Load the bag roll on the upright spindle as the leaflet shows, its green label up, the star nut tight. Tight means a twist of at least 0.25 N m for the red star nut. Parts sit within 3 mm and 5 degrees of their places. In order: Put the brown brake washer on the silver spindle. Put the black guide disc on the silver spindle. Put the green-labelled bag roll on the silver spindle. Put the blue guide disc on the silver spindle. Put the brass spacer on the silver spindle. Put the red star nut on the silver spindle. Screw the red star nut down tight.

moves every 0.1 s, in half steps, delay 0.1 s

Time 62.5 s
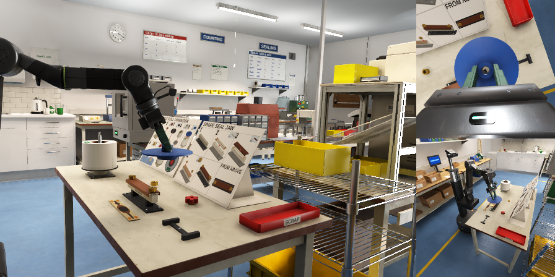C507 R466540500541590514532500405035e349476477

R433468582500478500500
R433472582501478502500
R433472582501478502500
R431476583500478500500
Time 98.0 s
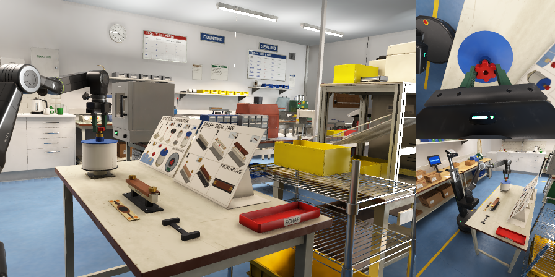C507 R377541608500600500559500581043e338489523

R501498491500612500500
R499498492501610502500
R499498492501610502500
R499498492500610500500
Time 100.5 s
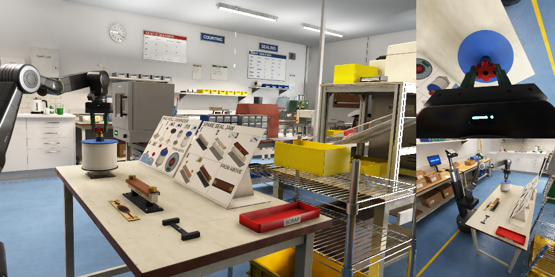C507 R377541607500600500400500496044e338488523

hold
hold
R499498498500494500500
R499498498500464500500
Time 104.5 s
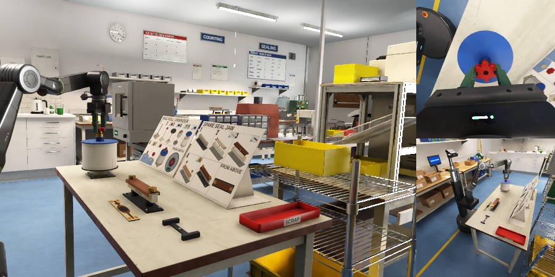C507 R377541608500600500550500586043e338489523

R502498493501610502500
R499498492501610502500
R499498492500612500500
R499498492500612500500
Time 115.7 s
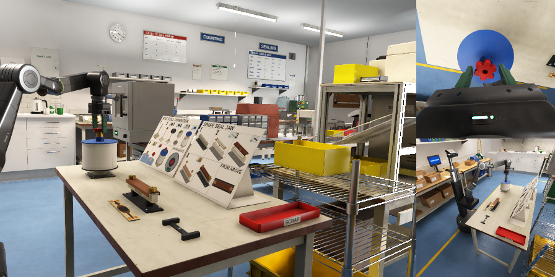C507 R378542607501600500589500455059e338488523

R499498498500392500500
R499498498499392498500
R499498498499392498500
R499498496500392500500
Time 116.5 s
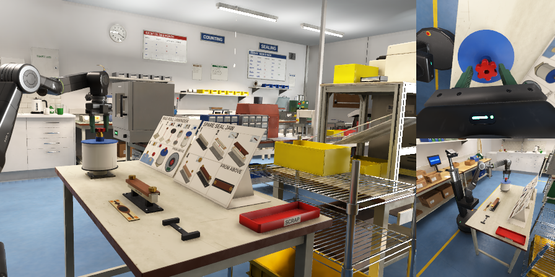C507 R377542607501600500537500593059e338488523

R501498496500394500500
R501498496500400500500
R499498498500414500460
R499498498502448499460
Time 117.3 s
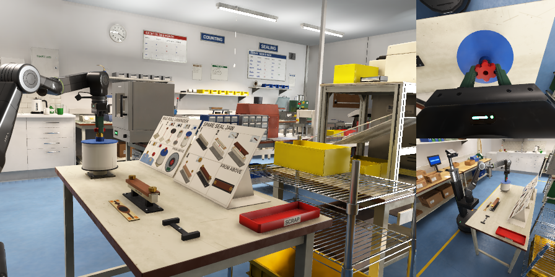C507 R377542608500600501448500585044e338488523

R500498494500566500490
R500498494500586500500
R500498494501596502500
R500498494501600502500
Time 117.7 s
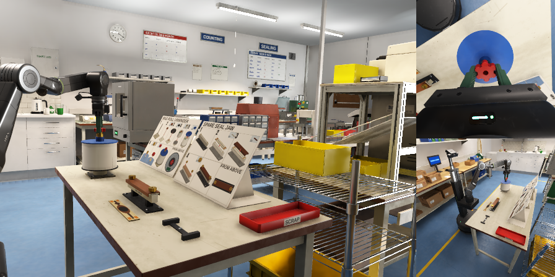C507 R377542608501600501496500600044e338488523

R500498494501602502500
R500498494501602502500
R500498494501602502500
R500498494501602502500
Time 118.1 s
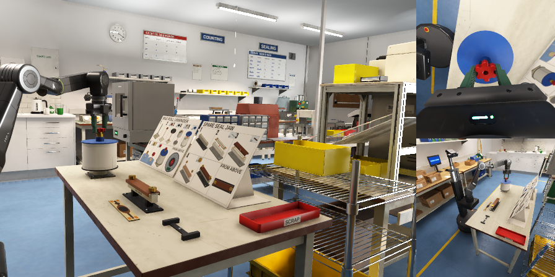C507 R377542608501600501566499575044e338488523

R499498492501602502500
R499498492501600502500
R499498492501600502500
R499498492501602502500
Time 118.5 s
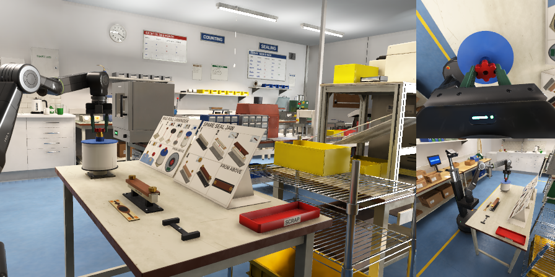C507 R377542608501600501599499510044e338488523

R499498492499602503500
R499498492499602503500
R499498492501600502500
R497498492501600502500
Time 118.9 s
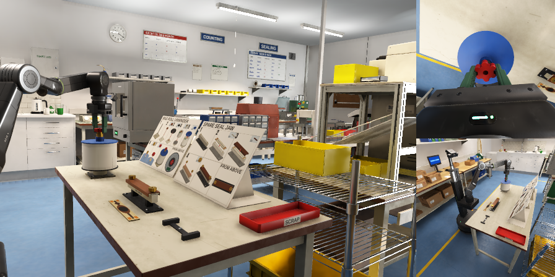C507 R378542608501600500579499439043e338488523

R497498492501602504500
R497498492501602504500
R497498492501600502500
R497498492501592502500
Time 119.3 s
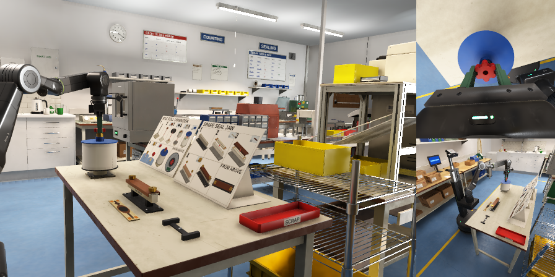C507 R378542608501600500515500401044e338489523

R497498492503584501500
R498498494503572501500
R498498494503562501500
R498498494501560502500
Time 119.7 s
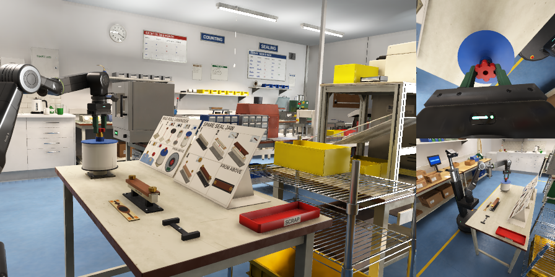C507 R378542608501600500458500409044e338489523

R498498494501560502500
R498498494501560502500
R498498494501556502500
R498498494501536502500
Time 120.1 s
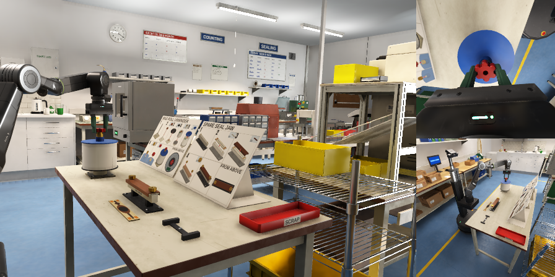C507 R378542608501600500425500434044e338489523

R498498494500516500500
R498498494500508500500
hold
R499498496500500500500
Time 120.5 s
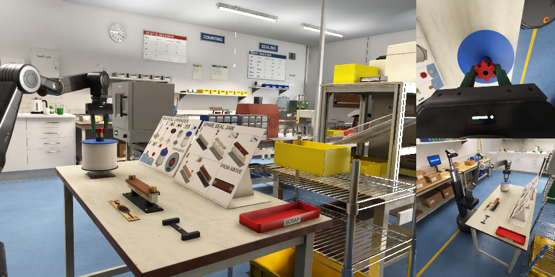C507 R378542607500600500419500441044e338488523

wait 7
R499498498500500500528
hold
hold
hold
hold
hold
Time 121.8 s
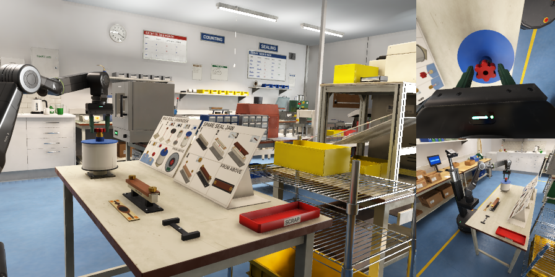C507 R378542608500600500419500441072e338489523

hold
R500484494500504500500
R498462488500506500500
R495446479506504498500
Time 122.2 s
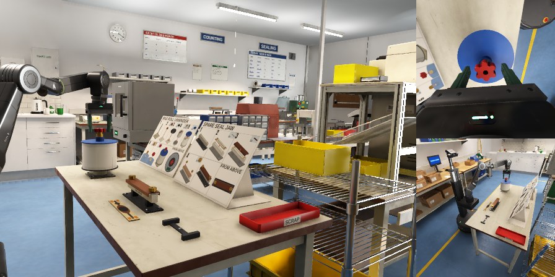C507 R378540607500600500418500443072e338488523

R491444467513500495500
R486452452521500495500
R484464440529500492500
R484472436533500491500
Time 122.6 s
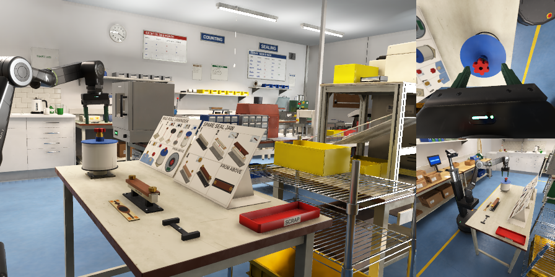C507 R375529599504599512418510444072e333479504

R485476438533500491500
R486480448525500493500
R489484462518500496500
R495490480511500496500
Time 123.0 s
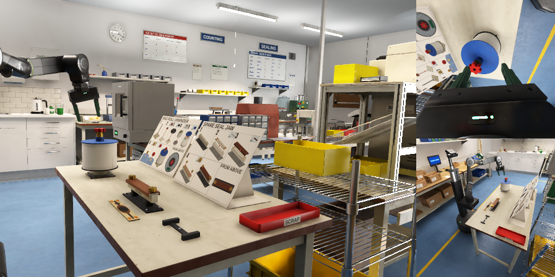C507 R372524587510594533419527448072e327473482

R499496492
hold
hold
hold
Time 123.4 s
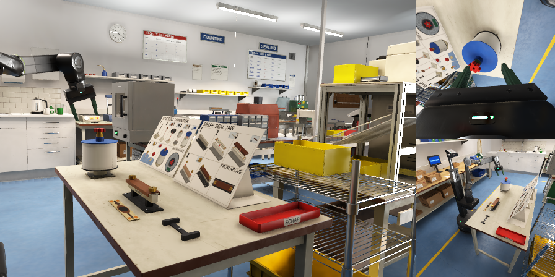C507 R372524586511593536419530449072e327473480

hold
hold
R500500500
hold
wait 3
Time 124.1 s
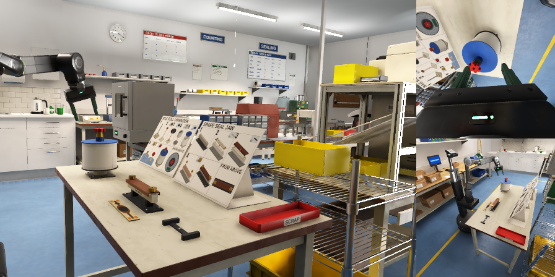C507 R372524586511593536419530449072e327473480

hold
hold
hold
hold
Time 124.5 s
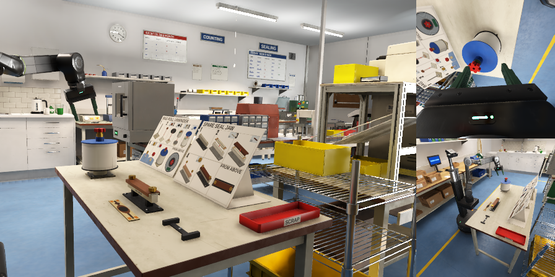C507 R372524586511593536419530449072e327473480

done
